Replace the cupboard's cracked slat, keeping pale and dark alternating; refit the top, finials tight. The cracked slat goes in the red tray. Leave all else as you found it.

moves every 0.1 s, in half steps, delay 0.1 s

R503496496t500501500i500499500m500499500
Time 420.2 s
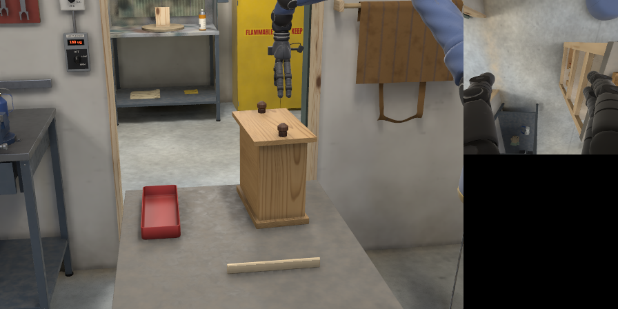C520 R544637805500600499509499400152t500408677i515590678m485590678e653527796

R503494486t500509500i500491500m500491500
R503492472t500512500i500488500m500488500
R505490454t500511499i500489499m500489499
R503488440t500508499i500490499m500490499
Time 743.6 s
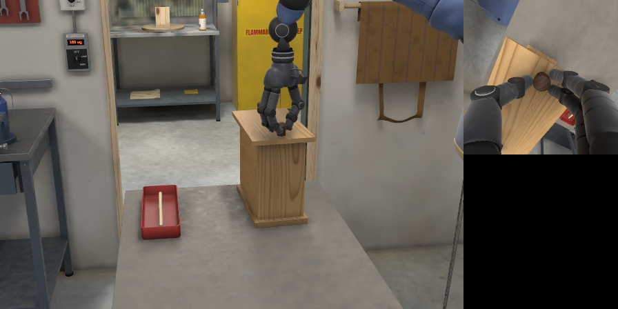C520 R533625648500600500427500432026t500475676i515524678m485524678e576508744

R503496496500408502500t500499500e505486495
R501498496500406502500t500499500
R500498498500406502500e505488497
R500498498498412502500i500501500
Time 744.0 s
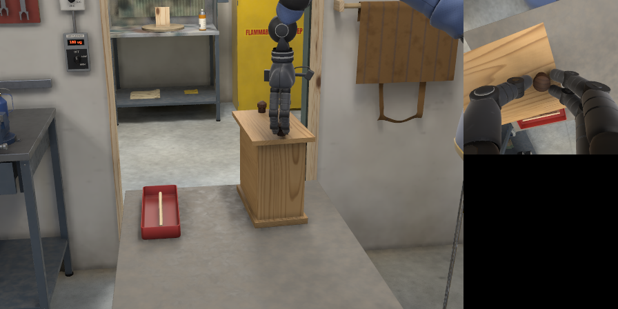C520 R533625648500600500489500401028t500474676i515524678m485525678e577504743

R500496498500414502500
R500498498500412502500
R501498496500408502500
R501496494500408502500
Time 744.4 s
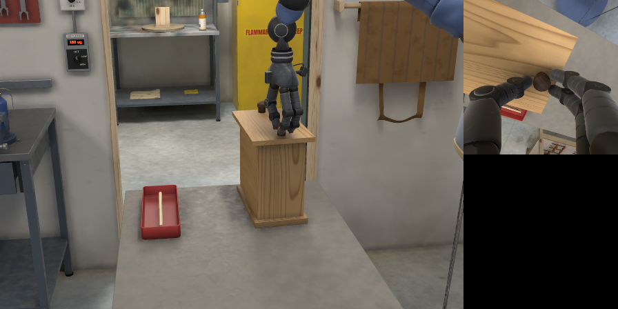C520 R532625648500600500554500416028t500474676i515525678m485525678e578502742

R503496494500406502500
R503496496500406502500e503486493
R503498496500408502500
R501498494500406502500e504484491
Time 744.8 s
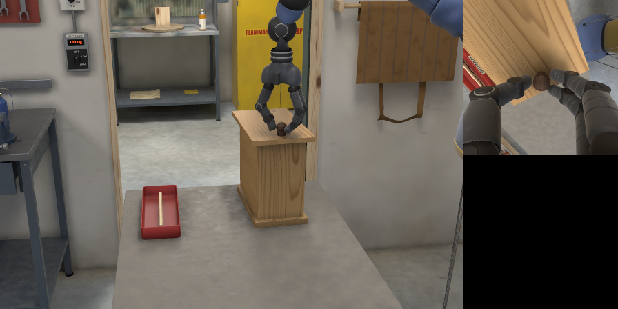C520 R532625648500600500593500464028t500474676i515525678m485525678e579499740

R501498496500408502500
R503496496500408502500e506484491
R505496497498408502500
R503496496500406502500e506484491
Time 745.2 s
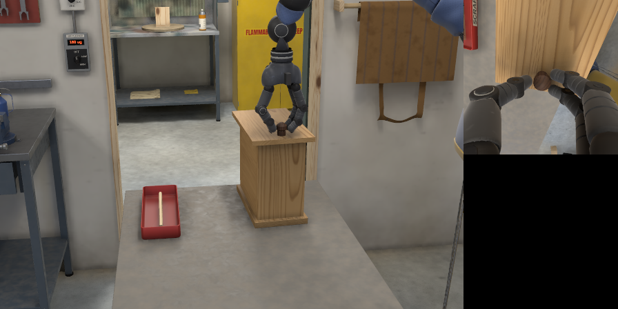C520 R532625647500600500591500542028t500474676i515525678m485525678e580495737

R503498496500406502500
R503498494500404502500e507482487
R505498497500402502500
R505496497500404502500
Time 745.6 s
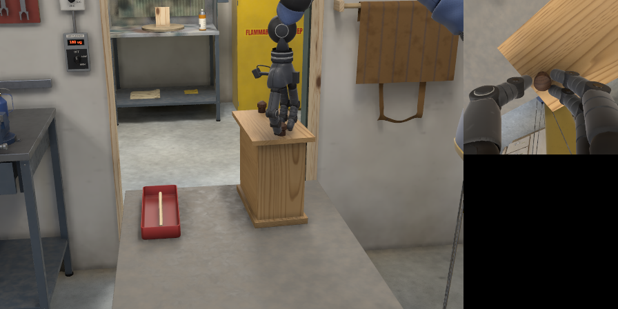C520 R532625647500600500539500592028t500474676i515525678m485525678e582490734

R505496497498402502500e506482489
R505498497498404502500
R504496499500402502500
R502496498500402502500e507482483
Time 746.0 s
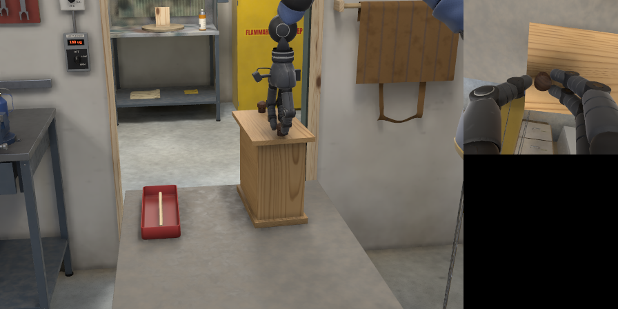C520 R533625647500600500475500597028t500474676i515525678m485525678e583486731

R502498498500402502500
R504498499500402502500
R504496499500426502500e506486489
R502496498500466500500
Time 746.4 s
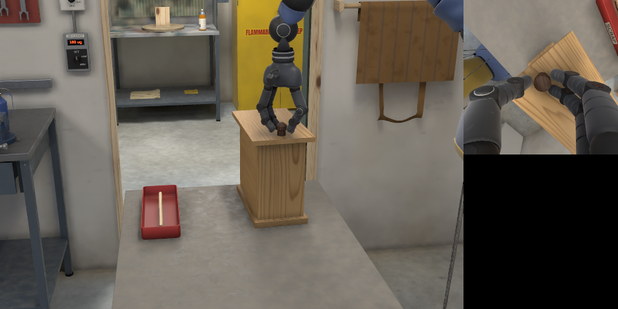C520 R533625647500600500412500548028t500474676i515525678m485525678e585481728

R501496496500492500500
R500498498
R502498498
Rt500505500i500496500m500495500
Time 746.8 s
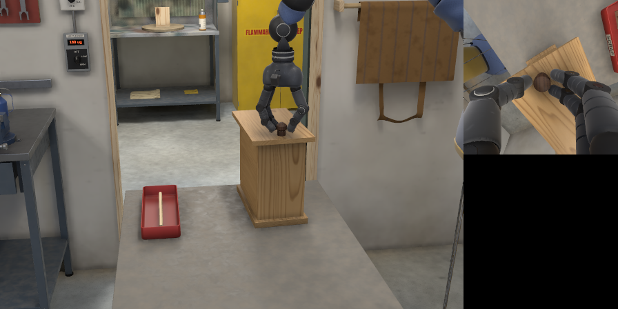C520 R533625647500600500408500540028t500474676i515525678m485525678e586480727

R503498496500502500500e493516513
R503498496500504500500i500496500m500495500e490526521
R502498498500504500500t500499500i500495500m500501500e488528522
R502498498500510500500t500499500e489522516
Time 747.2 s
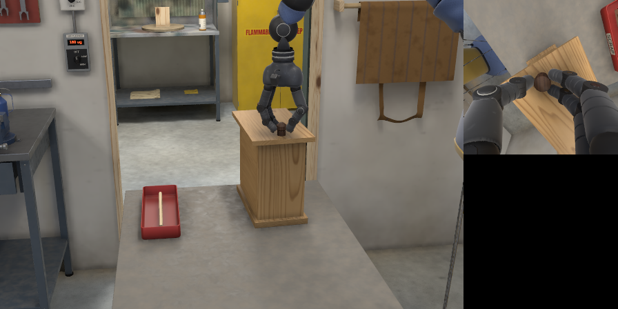C520 R533625647500600500409500542022t500477677i515521678m485522679e585482729

R503498496500518500500t500502499i500500499m500498499e492516511
R503498496502540500500t500506498i500499499m500495498
R503498496502572498500m500495499
R501498496500590498500t500506498i500497499m500495499e491526515
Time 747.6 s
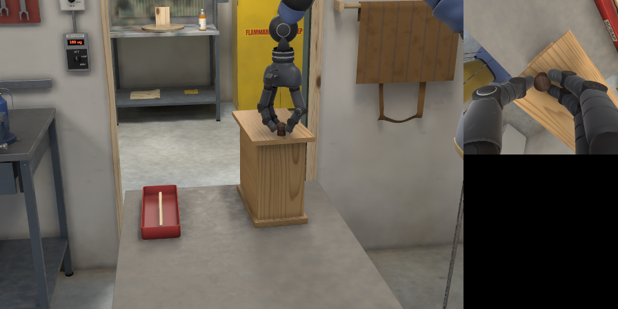C520 R533625647500600500422500563020t500478676i515521678m485522678e584485731

R501498496500596498500t500506498i500495499m500494499
R500498498500598498500t500508497i500494498m500493498e489524514
R500498498500596498500t500509497
R501498496502598498500i500494498m500493498
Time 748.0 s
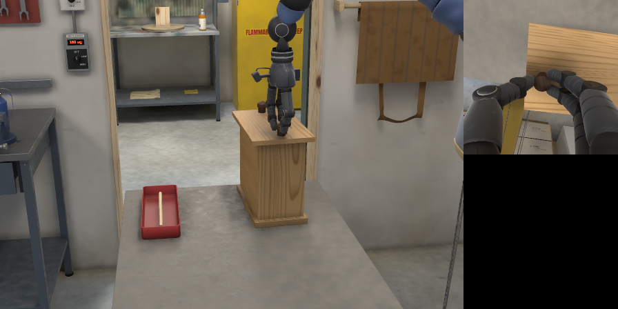C520 R533625647500600500475500597019t500478676i515520677m485521678e582490734

R500498498502598498500e492526513
R502498498502598498500
R502498498502600498500e493522515
R502500498500596498500
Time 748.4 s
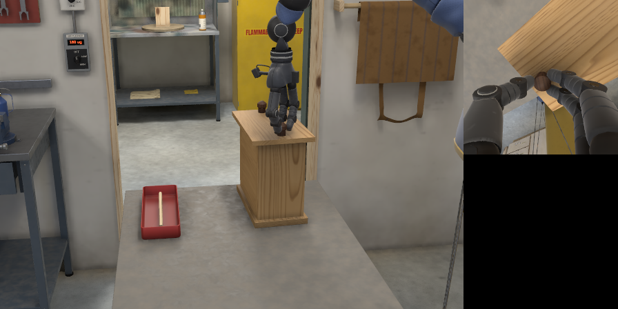C520 R532625647500600500556500583019t500479676i515520677m485521678e580495737

R502500498500594500500e493524515
R502498498502594498500
R502500498502594498500
R502500498500594498500e493524513
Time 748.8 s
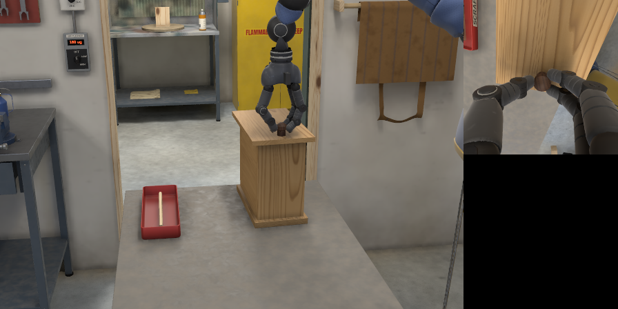C520 R532625648500600500594500534019t500479676i515520677m485521678e579499740

R504498499500592498500
R504500499502592498500e494522511
R504500499502592498500e499506504
R504500499500590498500e502502502
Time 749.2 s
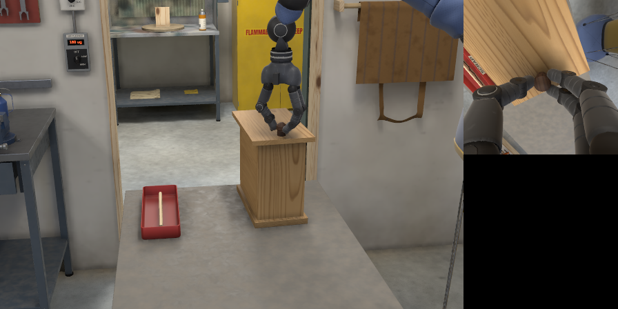C520 R532625648500600500593500464019t500479676i515520677m485521678e578503742

R505500497500586498500
R505500497500588498500
R504500499500592498500e494520509
R505500497502592498500
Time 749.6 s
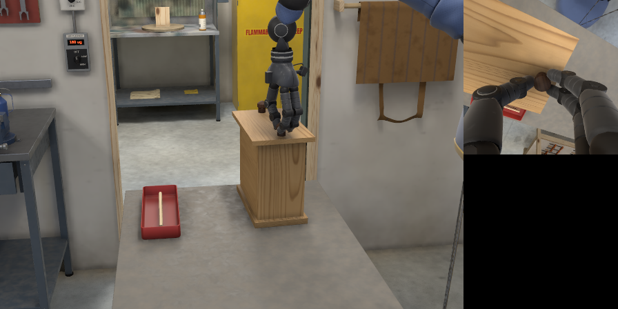C520 R533625648500600500542500409018t500479676i515520677m485521678e578505743

R505500497502592498500
R505500497500594498500e496522511
R505500497500594498500
R503500496500592498500e495520507
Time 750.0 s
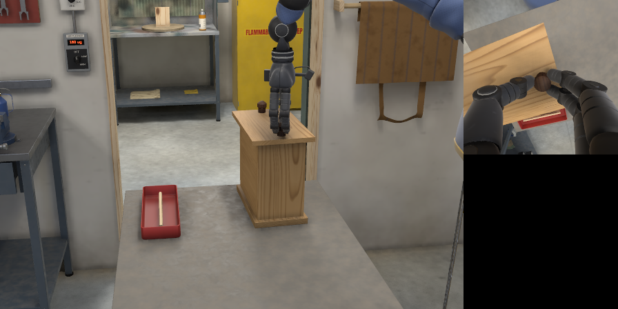C520 R533625648500600500472500404018t500479676i515520677m485521678e577508744

R503500496500594498500
R503500496502592498500e495520507
R503500496502592498500
R503500496502586498500e495518507
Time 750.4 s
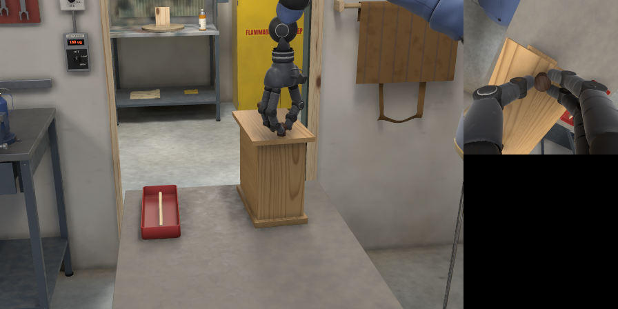C520 R533625648500600500416500446019t500479676i515520677m485521678e575511745

R503500496500554500500
R502500498
R502500498500502500500
hold
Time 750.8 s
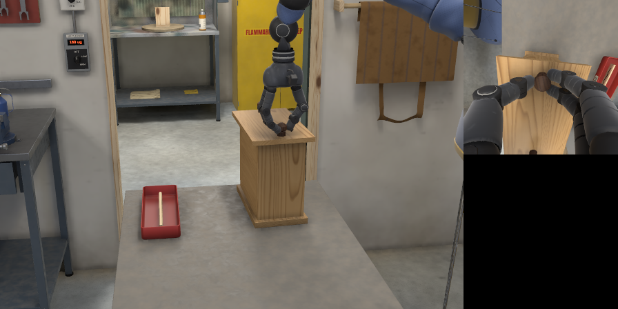C520 R533625648500600500403500477019t500479676i515520677m485521678e575513746

R502498498
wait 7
Rt500508498
R502498498500498500500t500504499i500497499m500497499e502496500
R502500498500494500500t500499500i500501500m500501500e505484495
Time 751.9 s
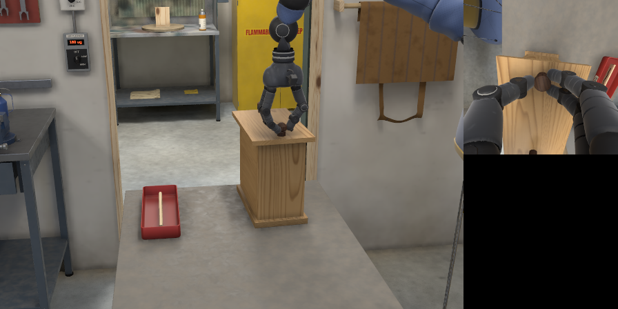C520 R533625648500600500403500476019t500479676i515520677m485521678e575513746

R502500498500486500500t500498500i500502500m500502500e508474491
R500498498500472500500t500497500i500503500m500503500
R500498498500446502500e505488497
R500498498500420502500
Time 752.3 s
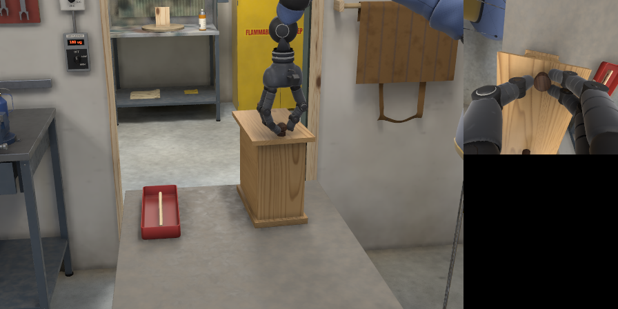C520 R533625648500600500406500465024t500476676i515522678m485523678e576508744

R502496498500408502500t500499500m500501500e507486497
R502498498498408502500t500499500i500501500
R500496498500408502500t500499500e505486495
R500496498500406502500t500499500i500501500
